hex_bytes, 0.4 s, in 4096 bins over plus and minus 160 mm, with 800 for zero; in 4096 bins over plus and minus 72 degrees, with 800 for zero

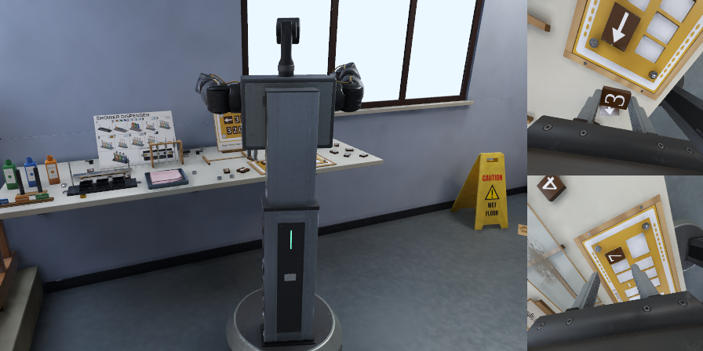R 268 523 2063, 0 100 0, 17 0 -99, 56. L -64 573 1887, -1 100 0, 58 0 -82, 47. Base. Camera 646, 0 34 94, 100 1 0

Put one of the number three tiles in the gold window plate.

8008008008008008007E6B649AB8EC7FE808931AA9800800800
